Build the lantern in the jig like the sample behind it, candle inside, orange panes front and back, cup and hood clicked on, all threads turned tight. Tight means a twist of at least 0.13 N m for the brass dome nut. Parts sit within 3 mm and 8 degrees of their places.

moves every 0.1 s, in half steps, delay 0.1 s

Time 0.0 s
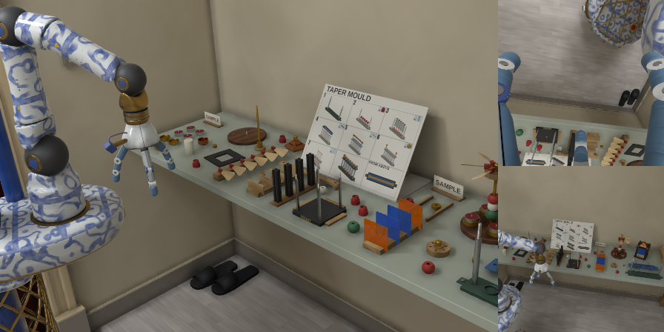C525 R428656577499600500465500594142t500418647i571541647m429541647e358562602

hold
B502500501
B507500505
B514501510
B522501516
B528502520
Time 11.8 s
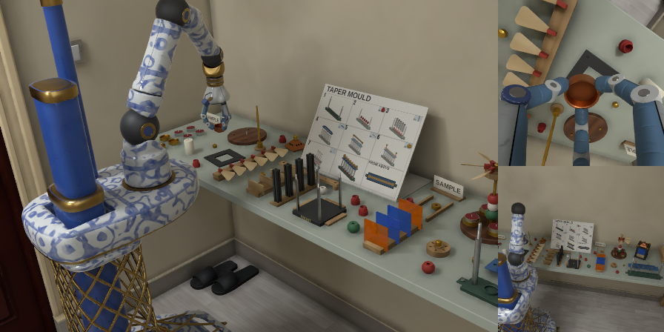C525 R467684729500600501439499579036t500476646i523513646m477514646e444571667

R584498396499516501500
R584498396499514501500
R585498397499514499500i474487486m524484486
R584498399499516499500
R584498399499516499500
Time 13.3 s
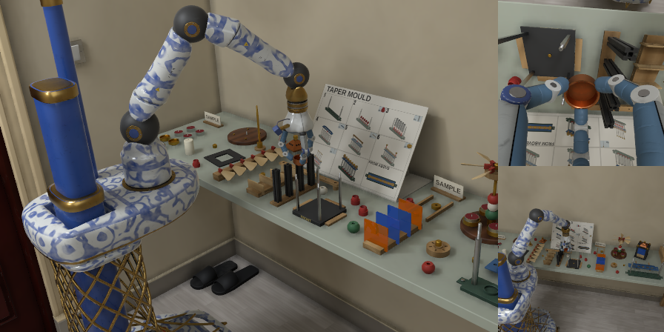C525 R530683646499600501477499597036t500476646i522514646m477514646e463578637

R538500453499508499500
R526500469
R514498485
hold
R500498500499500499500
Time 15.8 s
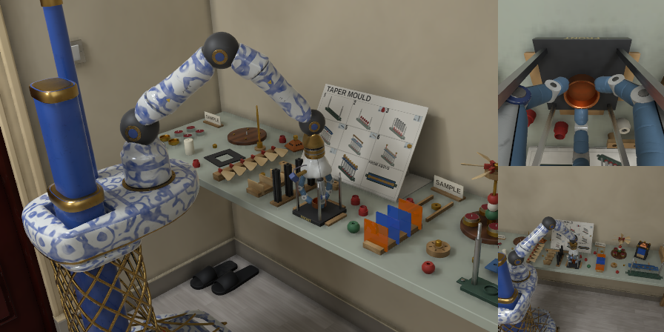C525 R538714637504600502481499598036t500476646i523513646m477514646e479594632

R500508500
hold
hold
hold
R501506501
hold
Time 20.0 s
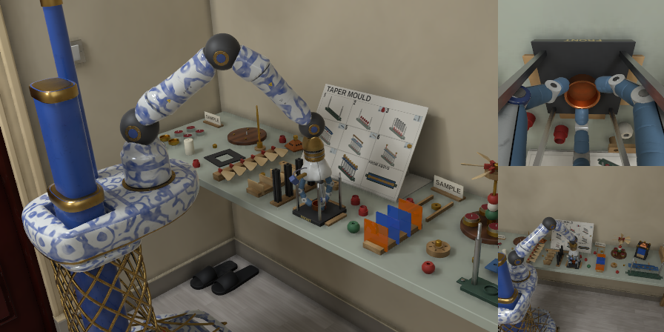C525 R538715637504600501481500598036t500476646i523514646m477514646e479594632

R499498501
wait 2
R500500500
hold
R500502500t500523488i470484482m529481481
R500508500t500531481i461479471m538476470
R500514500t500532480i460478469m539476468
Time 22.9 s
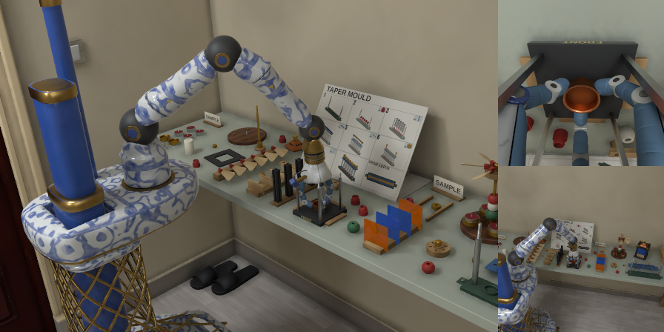C525 R538717637504600501481500598034t500477645i521514643m476513645e480595632

R500494500
R500492500
hold
hold
hold
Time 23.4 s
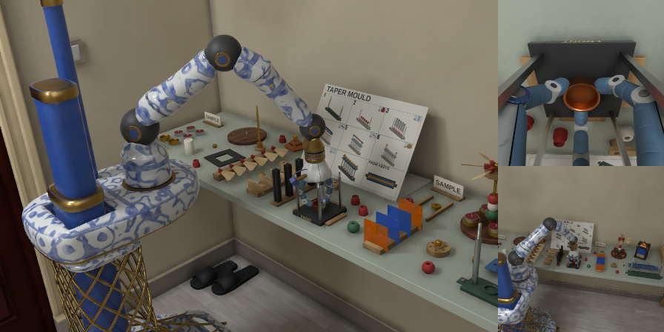C525 R538716637504600501481500598035t500477645i521514644m477513645e480595632

R500500500
R500504500t500526487i469481480m532481480
R500504500t500509496i488493495m512493495
Rt500499500i500500501m500500501
Rt500499500i501501500m499501500
Rt500499500i501501500m499501500
Rt500499500i501501500m499501500
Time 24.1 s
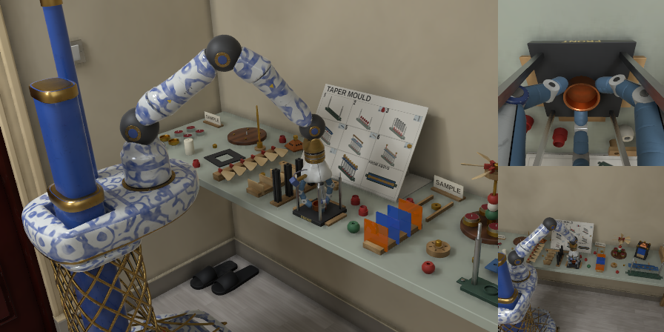C525 R538717637504600501481500598040t500474646i523515645m475515646e480595632

Rt500497500i502501500m498501500
Ri502501500
hold
Rt500498500i500500499m500500499
Rt500499499i499500500
Rt500499499
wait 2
R500484500
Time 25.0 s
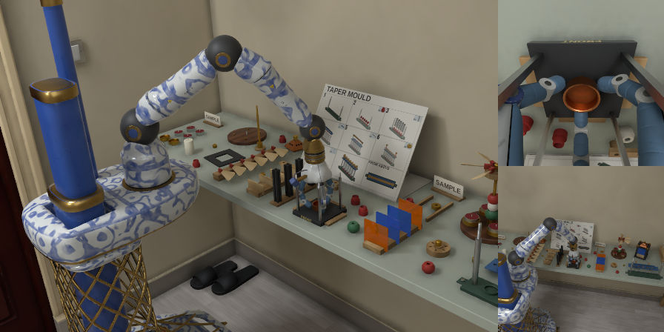C525 R538717637504600501481500598044t500471645i525516645m473516645e480595632

R500466500
R499442499
R499424499t500501501
R500402500
R499388501t500500501
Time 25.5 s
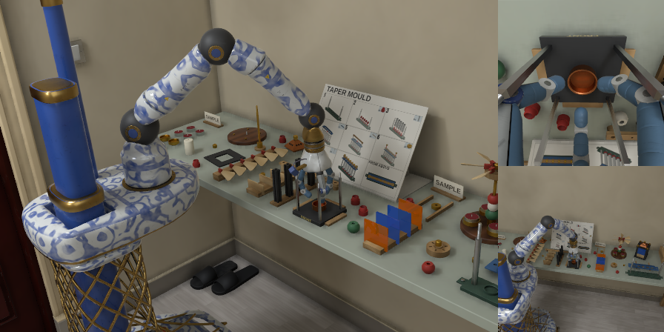C525 R538703637504600501481500598044t500471645i525516645m473516645e472587633

R493396507t500498501i502500501m499501501
R486416515m499500501
R476446530t500498500i503500501
R460470549m500500501
R442494570
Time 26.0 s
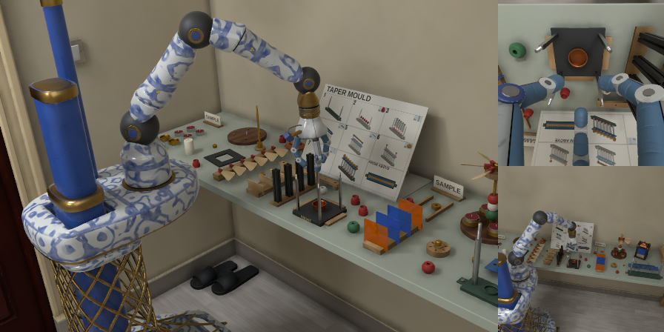C525 R534682642504600501481500598047t500469646i527516646m472516646e461577636

R428508585t500499500
R421514595500500503500t500499501
R415516600
R415518600
R413518601
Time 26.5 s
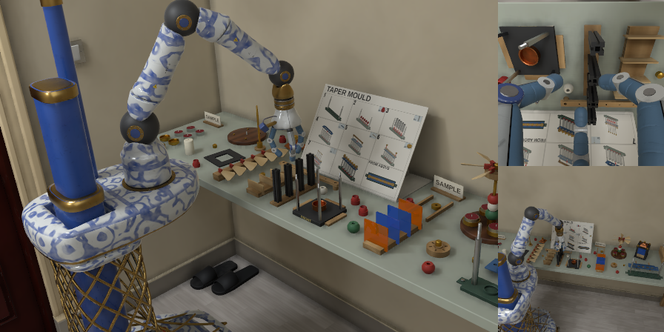C525 R515684666504600500481500598048t500467647i528516646m472516647e451571646

R413516601
R415516600
R413516601501500504500
R413516601
R415516600
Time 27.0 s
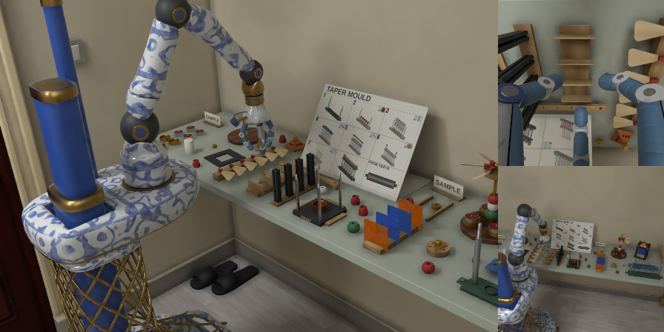C525 R493688693503600500482501598048t500467647i528516646m472516647e446569657

R413516601
R413516601
R413516601
R414518598501500504500
R415516600
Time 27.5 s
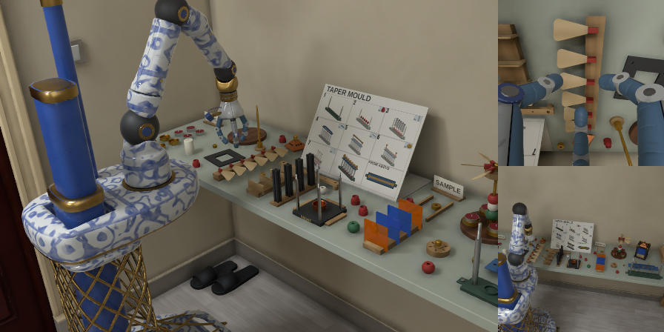C525 R470693720502600500481501598048t500467647i528516646m472516647e444573671

R415516600
R412516600
R414516598
R416516599501500501500
R416516599
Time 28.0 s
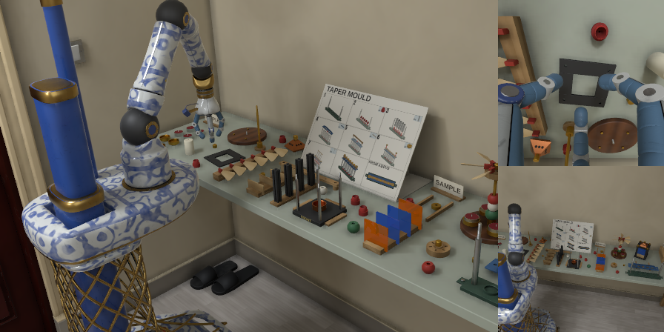C525 R448697747501600499482501598048t500467647i528516646m472516647e440581690

R418516594
R429514579
R442510565503500503500
R462506547
R476504530
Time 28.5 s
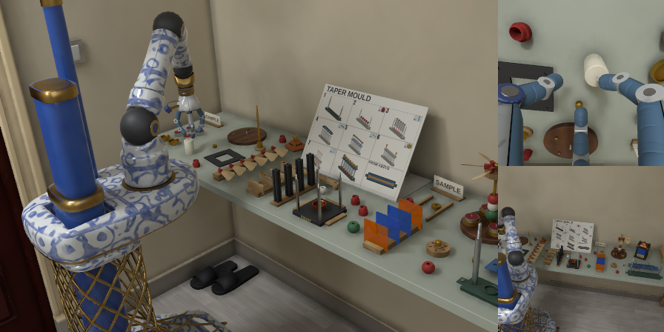C525 R430701769500600499482501598048t500467647i528516646m472516647e433591704

R486502515
hold
hold
hold
R502508490
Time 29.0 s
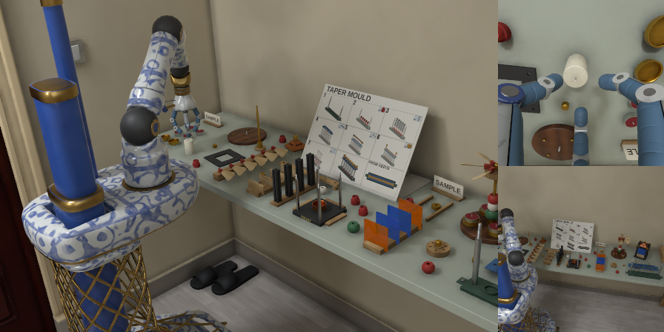C525 R428701772499600500482500598048t500467647i528516646m472516647e433592706

R502522485
R502538485
R502548493
R500544497
R499534499
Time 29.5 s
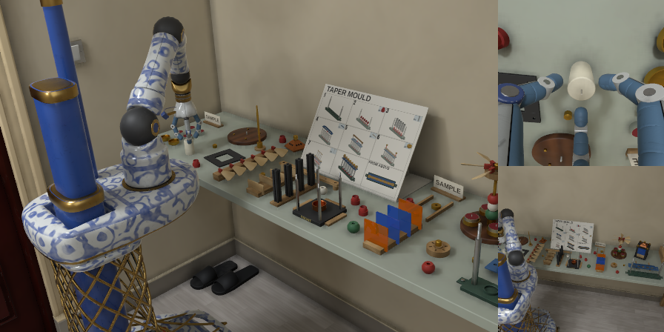C525 R428710769499600500482500598048t500467647i528516646m472516647e433595708

R499518499
R500506500
hold
Rt500504500i499499501m503498500
Rt500506500i497498501m505497500
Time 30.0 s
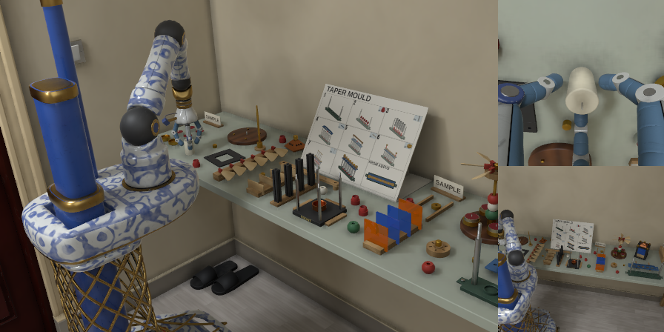C525 R428713769499600500482500598048t500468647i528516646m473516647e433597709

Rt500506500i496498500
Rt500506500i495497500m505497500
Rt500506500i495497500m505497500
Rt500506500i495497500m505497500
Rt500501500i499499500m505497500
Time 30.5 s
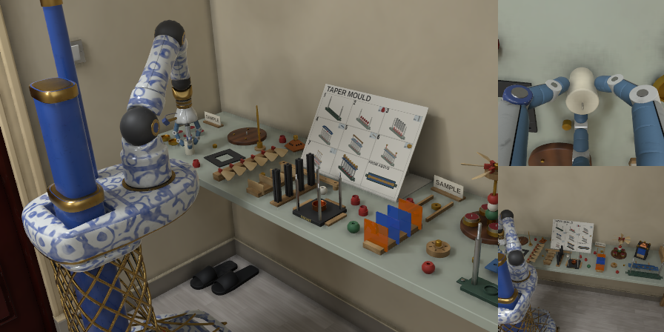C525 R428713769499600500482500598033t500477648i522513647m479512647e433597709

Rt500504498i495497498m505497498
Rt500509496i488493495m511494495
Rt500513494i484491492m514492492
Rt500510496i487493494m511494494
Ri487493494
Ri487492494
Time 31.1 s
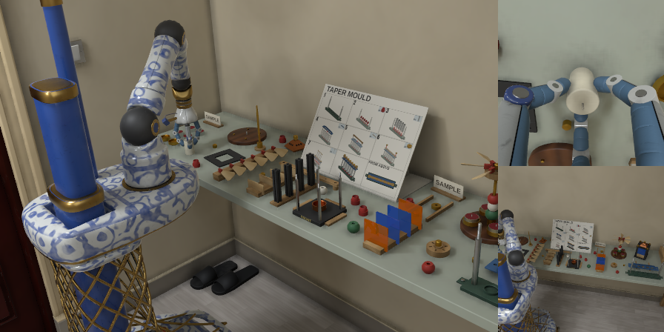C525 R428713769499600500482500598030t500478646i522513647m481511646e433597709

Rt500510496m512493494
hold
R500496500t500511496i486492494
R500484500i486491493m513493494
R501470499t500511495
R502448496i485491493
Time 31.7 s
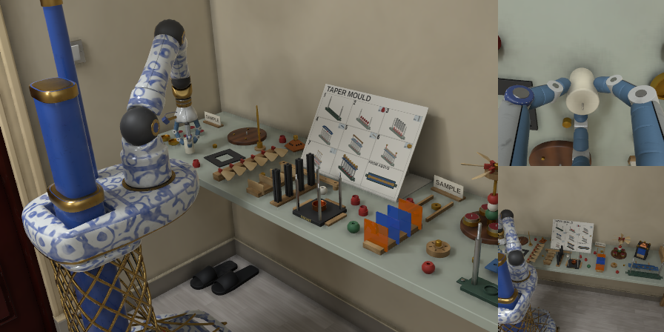C525 R428710769499600500482500598030t500478647i521512647m481511646e433595708

R506430492t500512495m514492493
R520424477t500513495i483490492m515491493
R535432461m516491492
R553450439
R568468423
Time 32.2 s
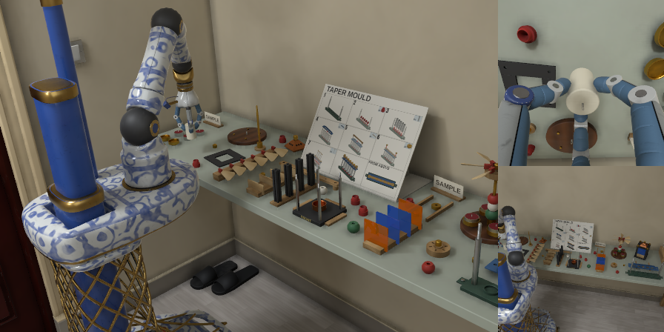C525 R435693761500600501481499598030t500478646i521513647m481511646e435583695

R580478413
R585484406
R588484403
R585484403
R585484403
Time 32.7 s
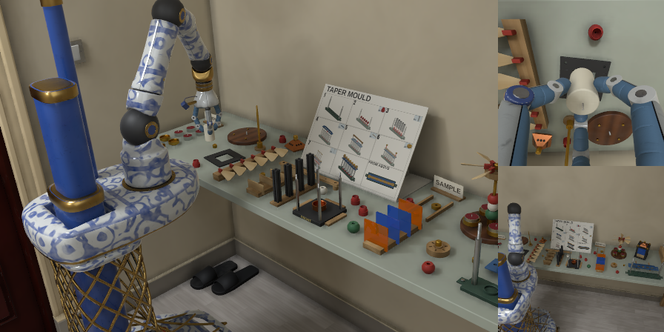C525 R456689736499600501482499598030t500478646i521513647m481511646e440573676

R586484404
R586484404
R586484404
R585484406497498500500
R585484403t500513494i484489491m516492492
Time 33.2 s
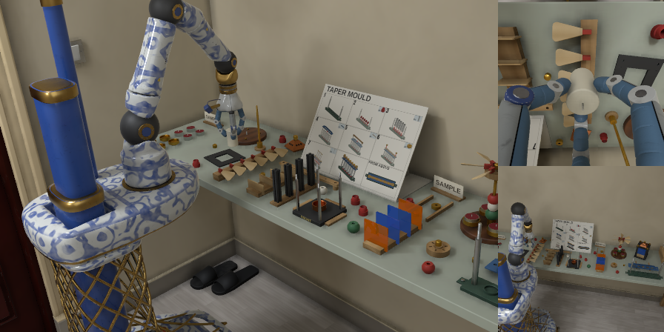C525 R478685710499600501481499598030t500478646i521513647m481511646e441568661

R585484403
R584484404
R586484404
R586484404
R586484404
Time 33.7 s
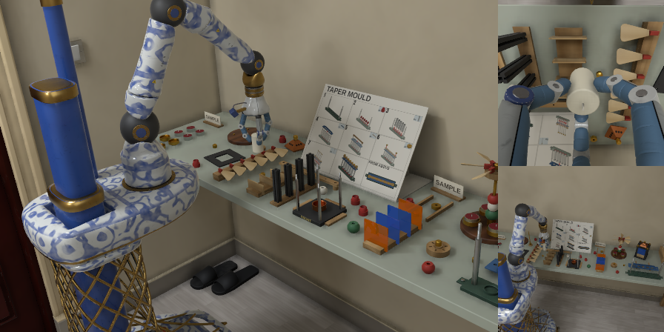C525 R500680684498600501481499598030t500478646i522512646m481512646e445568652

R585484403
R585484403
R585484403
R584486404
R582486406
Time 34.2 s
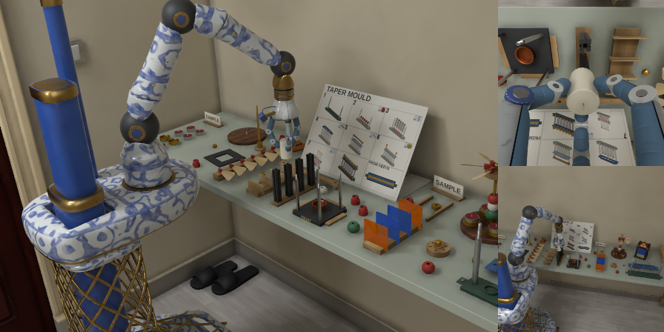C525 R522676658498600501481499598030t500478646i522512646m481512646e454572644

R575486412
R567488422e542528466
R553492439500498500500
R540500454
R524510473499500499500
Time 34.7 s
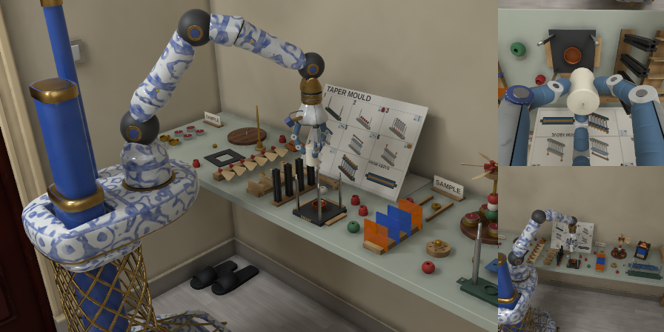C525 R537674639497600501480498598030t500478646i522512646m481512646e464579636

R511518488
R503514497
hold
hold
hold
R500514500i483490492m515490493
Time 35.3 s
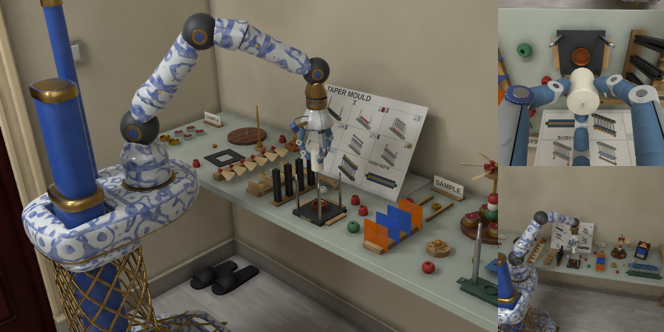C525 R539677637498600500480499598030t500478646i522512646m481512646e466580636

R500532500500502500500
R500556500
R500574500
R500584500
R501580501
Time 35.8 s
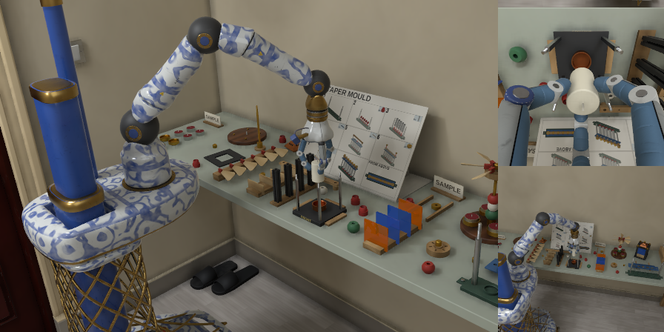C525 R539690637498600500481499598030t500478646i521513646m481511646e472586635

R501562501
R499542501
R497520500
hold
hold
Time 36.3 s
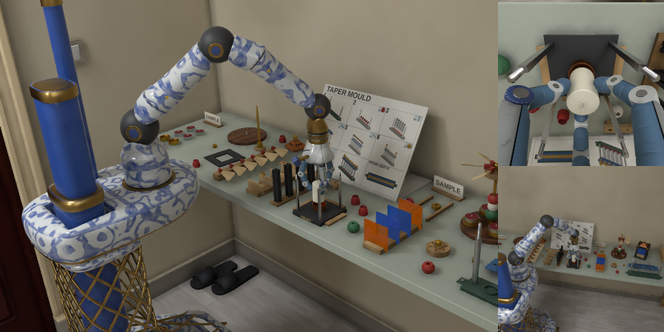C525 R539702637498600500481499598030t500478646i521513646m481511646e476590635

hold
R500508500
R501518499
R501520499501500499500
R500516500
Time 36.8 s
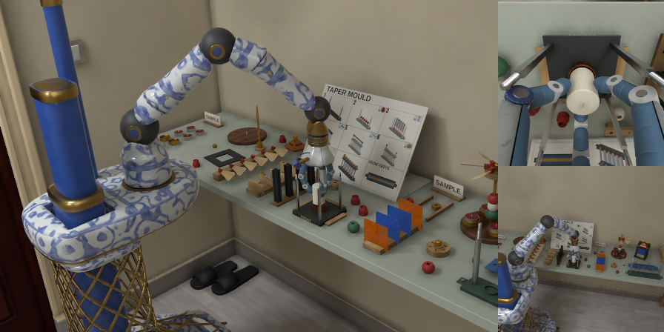C525 R539705637498600501481499598030t500478646i521513646m481511646e477591635

Ri483489492m516491492
hold
hold
R500506500
R500512500t500509496i487491494m512493494
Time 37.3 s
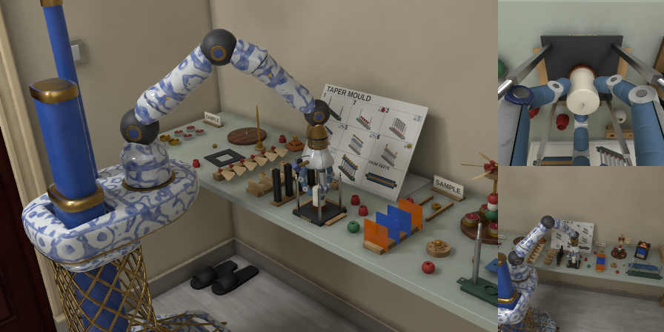C525 R539707637499600501481499598030t500478646i522513646m481511646e477592634

R500510500t500503499i495497498m504498498
Rt500499500i500501500m499500500
Rt500499500i501501500m499501500
Rt500499500i501501500m499501500
Rt500498500i502501500m498501500
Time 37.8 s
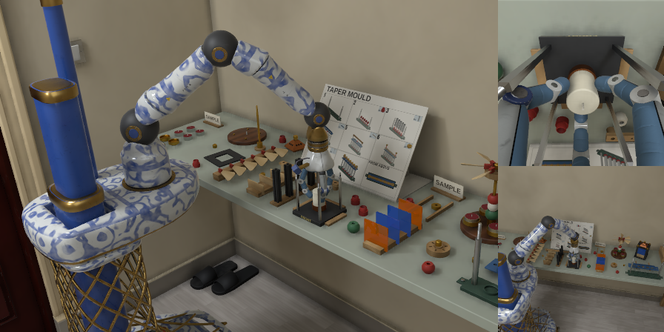C525 R539708637499600501481499598034t500476647i523514647m479512647e478592634

Rt500494500i505502500m495503500
hold
Ri502501500
Rt500498500m498501500
hold
hold
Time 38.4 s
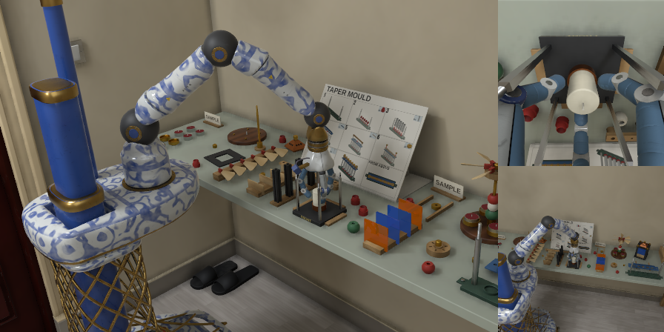C525 R539708637499600501481499598045t500470647i527516647m474515647e478592634

R500486500
R500470500
R500448500
R500428500
R499412501
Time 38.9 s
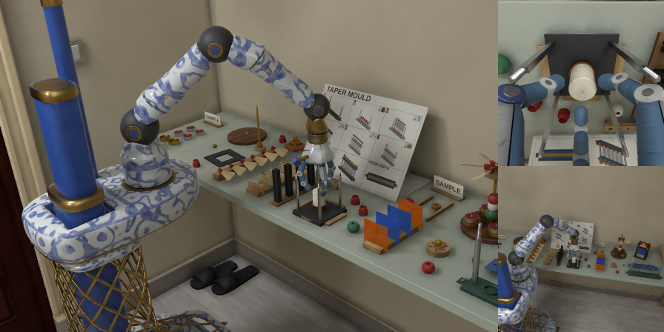C525 R539698637499600501481499598046t500469647i527516647m474515647e474588635

R496404504499504501500t500503500i497498500m503498500
R484416509500518503500t500505500i495497500m504497500
R469434519501532501500t500505500m504497500
R450458531500548500500t500503499i496498499m504498499
R434478540499564501500t500507497i491495496m509495496
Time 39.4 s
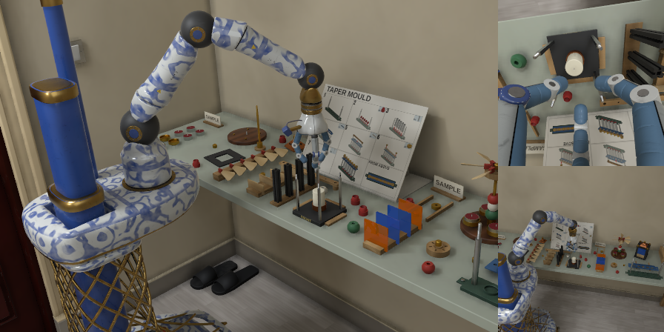C525 R533679641499600501503499600035t500475647i522513647m478513647e462577639

R419492548499580501500t500501500i499499500m501500500
R416500550499584501500t500499501
R421506546500578500500
R435514539500566500500i502501501m498501501
R455530527500546503500
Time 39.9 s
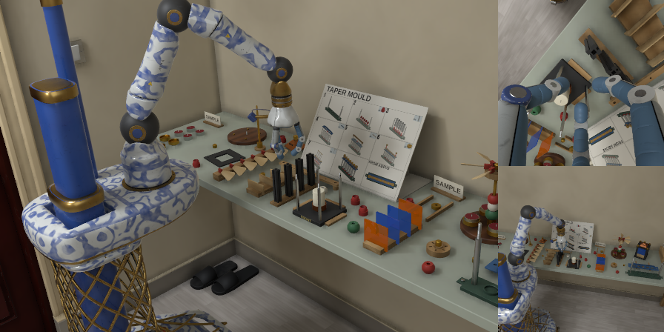C525 R513679654500600500566500575033t500475647i521512647m479512646e447569647

R471544518500528503500
R487544509501514501500
R494532502
R500518500
R500506500500500500500
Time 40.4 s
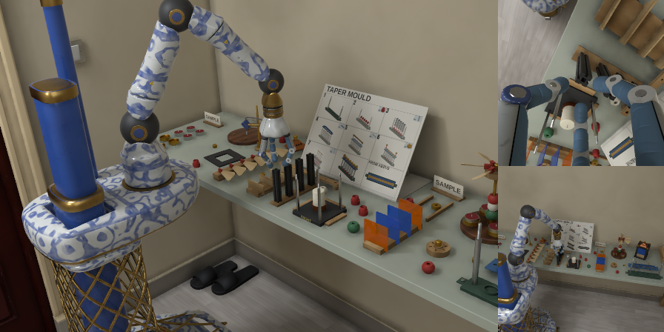C525 R509688656499600500576501565033t500475647i521512647m479512647e450570648

hold
hold
R497512505
R494526508
R494546505
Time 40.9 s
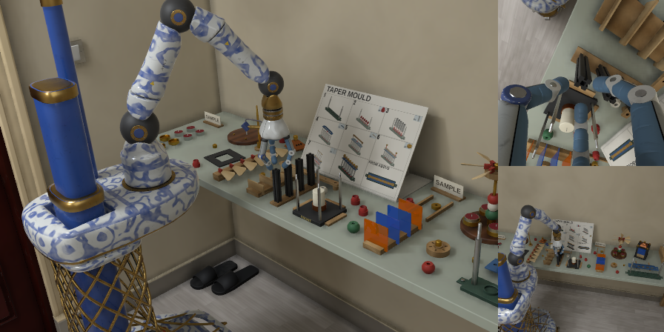C525 R508691657499600500576501565033t500475647i521512647m479512647e452571649

R499562501
R500570500
R500568500
R500554500
R500536500
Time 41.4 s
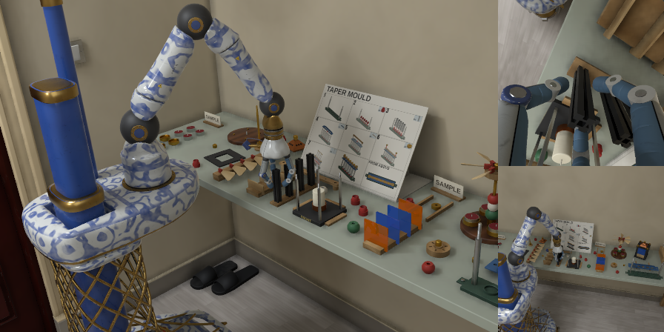C525 R508707657499600500576501565033t500475647i521512647m479512647e463578651

R500516500
R500504500
hold
Rt500505500i495497500m504497500
hold
Rt500505500i495497500m505497500
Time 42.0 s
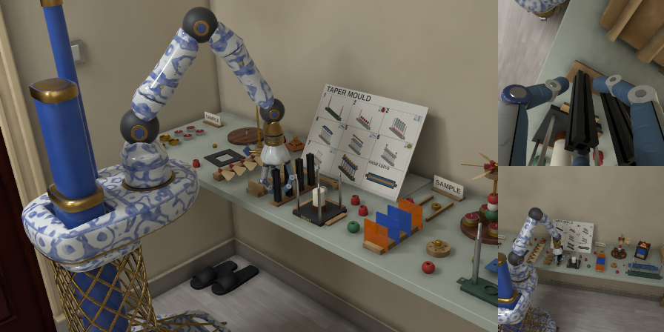C525 R508710657499600500576501565029t500478647i520511647m480511647e464579651

Rt500505500i495497500m505498500
Rt500505500i495497500m505498500
Rt500505500i497499500m505497500
Rt500503500i499500499m501500499
Rt500505498i491495496m508496496
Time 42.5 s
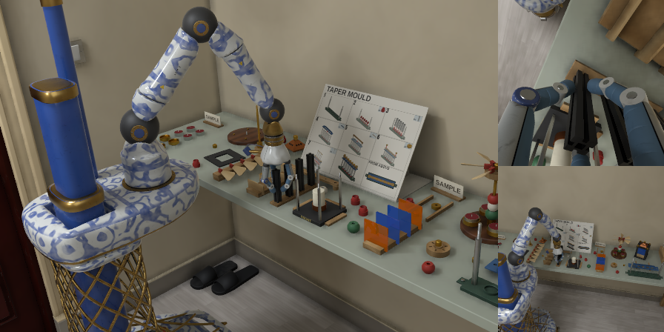C525 R508710657499600500576501565019t500485647i516509648m484509647e464579651

Rt500509494i484491491m515492491
Rt500513493i479489488m519489489
Ri481490488m519490489
hold
Ri481491489m519492489
hold
